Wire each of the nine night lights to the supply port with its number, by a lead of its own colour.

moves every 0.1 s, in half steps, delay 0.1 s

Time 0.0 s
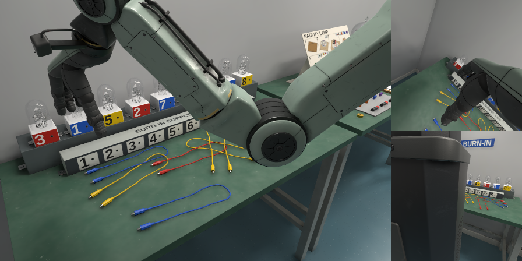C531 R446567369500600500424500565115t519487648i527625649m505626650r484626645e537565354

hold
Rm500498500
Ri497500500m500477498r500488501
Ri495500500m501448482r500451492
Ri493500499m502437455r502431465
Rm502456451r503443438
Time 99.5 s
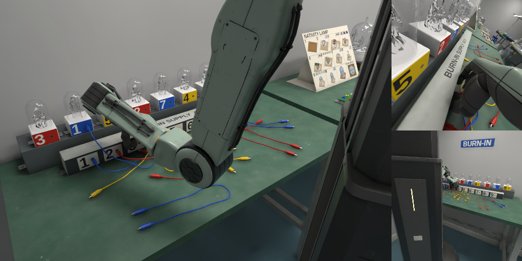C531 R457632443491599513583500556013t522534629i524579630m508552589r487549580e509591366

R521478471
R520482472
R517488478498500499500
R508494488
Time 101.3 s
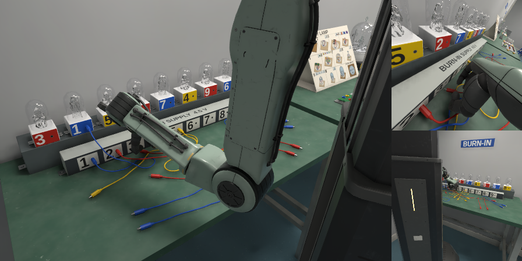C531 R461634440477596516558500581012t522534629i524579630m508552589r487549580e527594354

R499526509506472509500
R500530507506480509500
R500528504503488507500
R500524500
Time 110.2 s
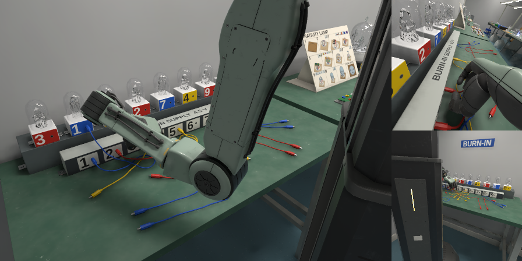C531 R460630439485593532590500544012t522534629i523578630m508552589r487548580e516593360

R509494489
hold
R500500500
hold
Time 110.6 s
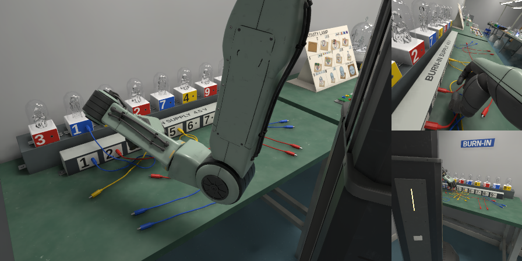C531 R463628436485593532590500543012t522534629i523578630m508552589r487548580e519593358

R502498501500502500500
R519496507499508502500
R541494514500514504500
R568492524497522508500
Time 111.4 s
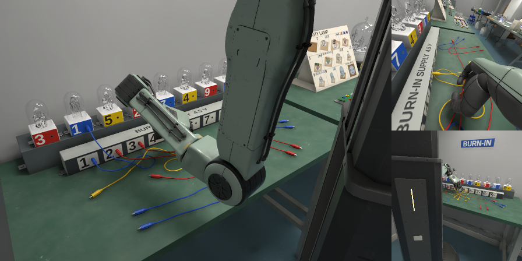C531 R489625445486593534599510513012t522534629i523579630m508552589r487548580e524594358

R616494541501540506500
R614496540501540503500
R614496540502540501500t500499500i500501500
R613498542500540500500
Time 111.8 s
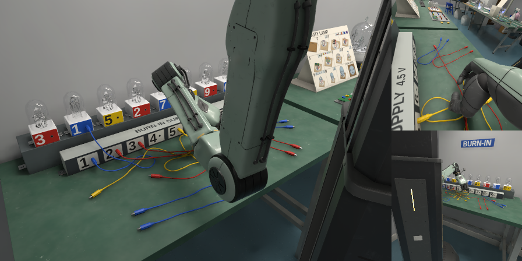C531 R512624454491593537598514487013t522534629i523579630m508552589r487548580e525593359

R613502542499540497500
R613504542500540496500
R612506544500540496500
R612508544497540493500
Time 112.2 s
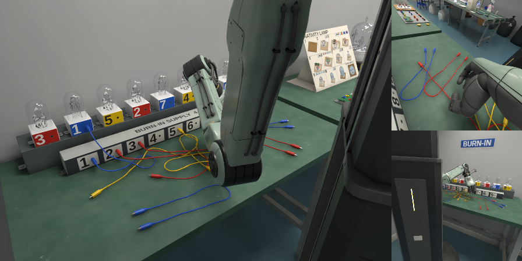C531 R538624463503593537590514459014t522533629i523580630m508552589r487548580e525593368

R612510544497540491500t500499500i500501500
R612512544497540491500
R611514545495540490500
R603512543492536490500
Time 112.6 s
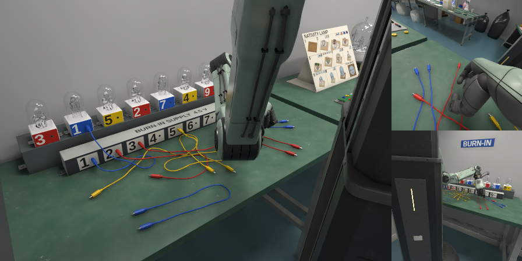C531 R563627472518593531574508433015t522532629i523581630m508552589r487548580e528589385

R590512537493532493500
R569510530494524494500
R546506520496516495500
R522502510498510496500
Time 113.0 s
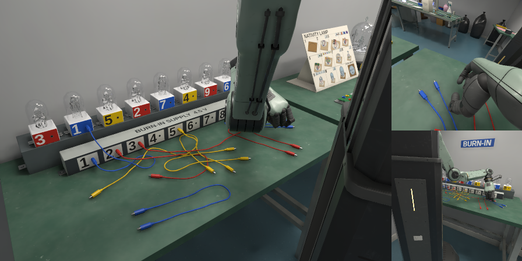C531 R582630479528594521558501419015t522532629i523581630m508552589r487548580e534580403

R506500502
hold
hold
R515510510501506498500
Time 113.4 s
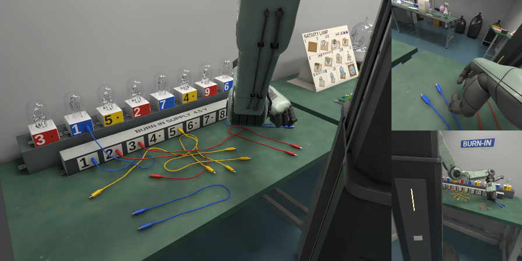C531 R584630480530593520556500417015t522532629i523581630m508552589r487548580e535578406

R530520519500512500500
R536524525500514500500i500499500
R538524527500516500500
R532524521500514500500
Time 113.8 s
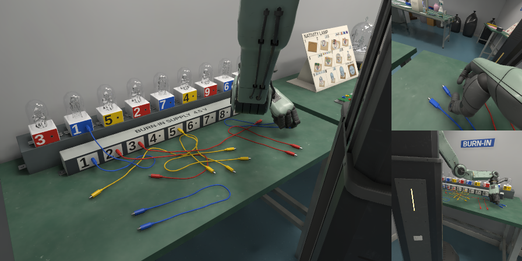C531 R591635484532593516546500411015t522532629i523580630m508552589r487548580e540570417

R520526510500508500500t500501500
R507526504
R502522504
R501514503502500501500
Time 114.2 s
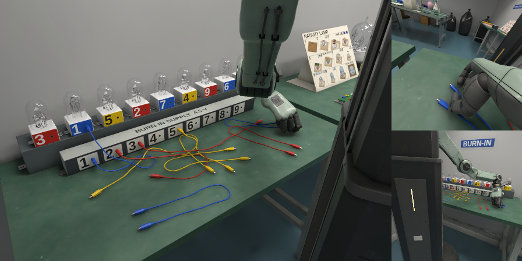C531 R594640486533593515543499410014t522533629i523580630m508552589r487548580e542565422

R499506502
hold
Rt501499500
Rt500502500i500497500
Rt500504500i500495500
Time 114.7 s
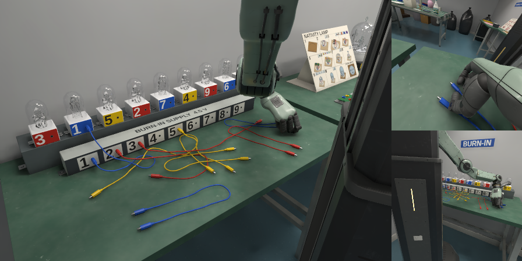C531 R594641487532593516543501410014t522533628i523580630m508552589r487548580e542564423

R501504498
Ri500497500
Rt500502500i500498500
Rt500502500
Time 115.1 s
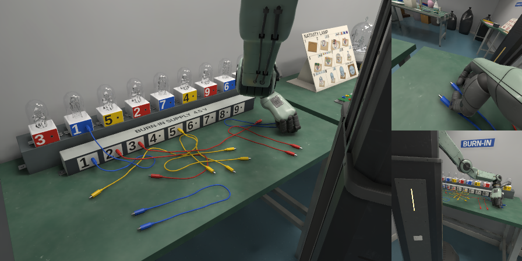C531 R594641487532593516543501410008t522536628i524575630m508552589r487548580e542564423

Rt501501499i501497499
Rt502509497i502490496m500500497r500500497
Rt502515493i503484492m500500496r500500496
Rt502513495i502488494m500500496
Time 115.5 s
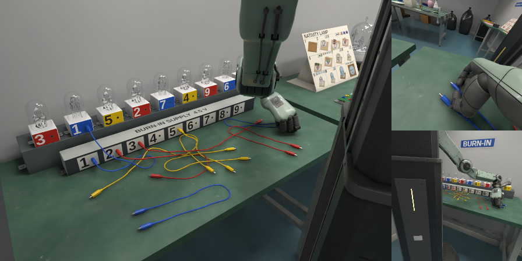C531 R594641487532593516543501410000t523541626i525568628m508552587r487549578e542564423

Rt502512496i502490496m500500496r500500497
Rt502515493i503486493m500500496r500500497
Rt502515493m500500496r500500497
Rt502517492i503483491m500500496r500501497
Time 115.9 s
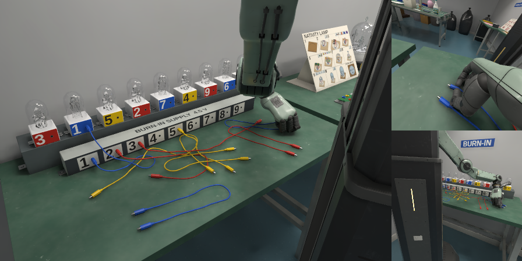C531 R594641487533593516543500410000t523543627i525568629m508552582r487549574e543564423

Rm500500496r500501497
hold
Rt502518491i502483490m500501498r500501497
R501496498
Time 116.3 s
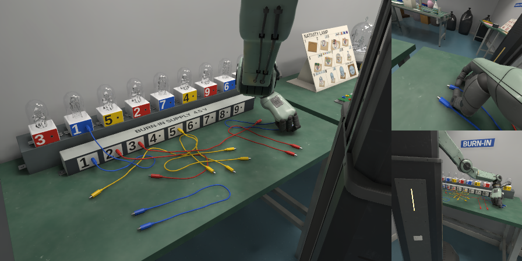C531 R594641487533593516543500410000t522543627i526567630m508552577r487550570e542564423

R501482498
R497464498500498500500t503516491i503484489m500501499r500502499
R486452496500492500500t502512494i502487492m500501498r500501498
R473454490500482500500t502509495i502491494r500501498
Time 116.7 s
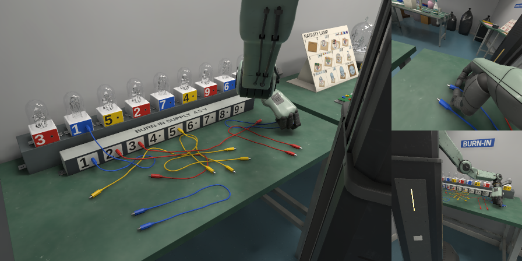C531 R594637487532593516543500410000t522543628i525567630m508554576r486551568e542566421

R459468486500472500500t502511495i502489493r500500499
R449480484498468499500t502513493i501487491
R444482480498464499500t502515492i502485490m500500501r500500501
R436480478500458500500t503517490i503483488
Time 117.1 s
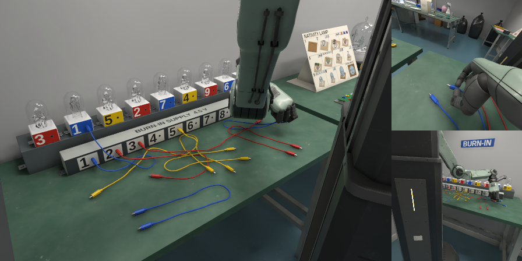C531 R584629484528594522562500422000t522543628i526567630m508554575r486552566e534579405

R428480475499452502500
R424480475497448501500
R417484473497446501500
R416488475497444501500
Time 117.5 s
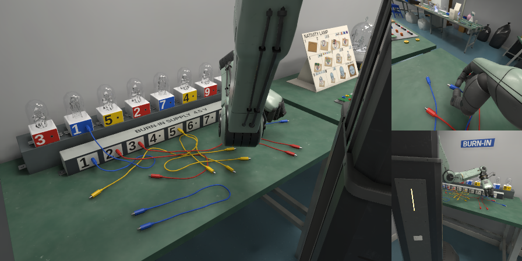C531 R570625479519594529584500445000t522543628i525567630m508554576r486552567e529586391

R416494475499444502500
R417500473499444502500
R417504473499444502500
R416508475497444501500
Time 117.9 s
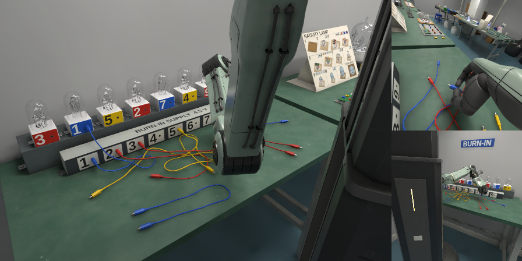C531 R548623473503595532600500490000t522543628i525567630m508554576r486552567e526593369

R415512476498444499500
R415518476499444502500
R417520477499444502500
R420522487499450502500
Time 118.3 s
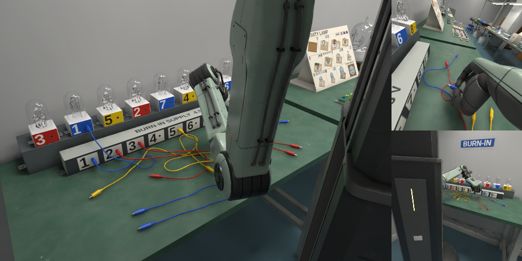C531 R531626468492595530596499527000t522543628i525567630m508554576r486552567e528594357

R425526502499458502500
R439528518499472502500
R452526531499486502500
R464522534499494502500
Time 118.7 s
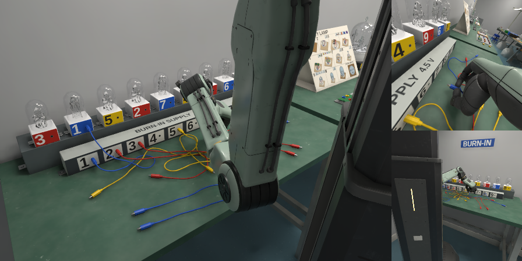C531 R514632469484595525583500556000t522543628i525567630m508554576r486552567e528594355

R476516530
R487508516t502516492i503484489
Rt502514493i503485490
Rt502510496i502489493m500500499r500501499
